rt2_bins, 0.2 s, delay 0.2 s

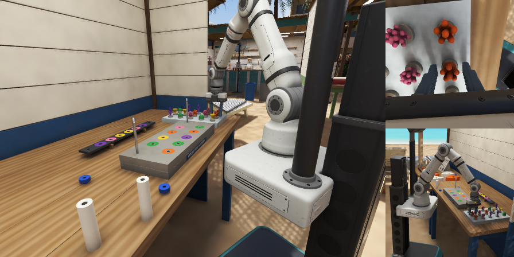R 525 -110 50, 0 0 -100, -86 -50 0, 43. Base. Camera -263 633 314, 77 -56 -31, -59 -80 -2

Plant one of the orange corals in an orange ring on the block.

0 128 128 128 128 128 128 156 128 128 128
